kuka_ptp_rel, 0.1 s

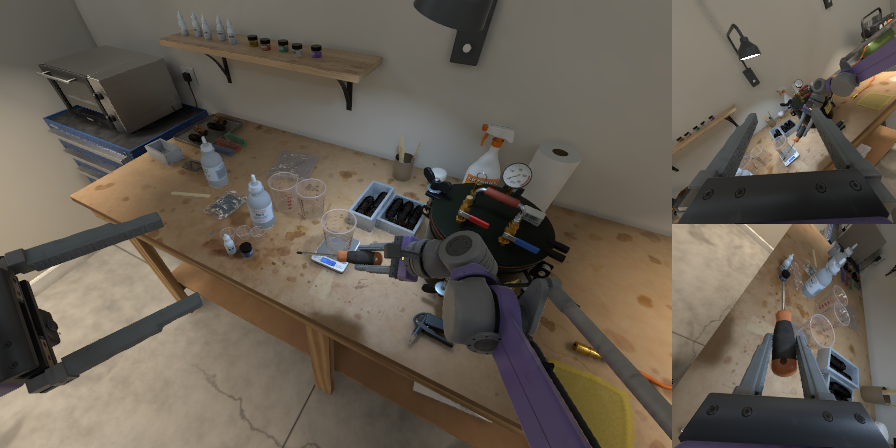R joints 27 -19 109 54 65 66, 394 -199 178, 65 46 -61, 76 -45 47, 33. L joints 39 -36 70 86 107 60, 240 79 471, 36 -93 -10, -87 -29 -40, 80. Torso joints 313. Camera 34 -24 695, 66 -21 -72, -30 -95 0

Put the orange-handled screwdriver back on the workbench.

R: PTP_REL {A1 0.28, A2 2.51, A3 4.84, A4 0.39, A5 2.19, A6 5.47}
R: GRIP(0.0)
L: PTP_REL {A1 -0.06, A2 0.01, A3 0.00, A4 -0.01, A5 -0.06, A6 0.01}
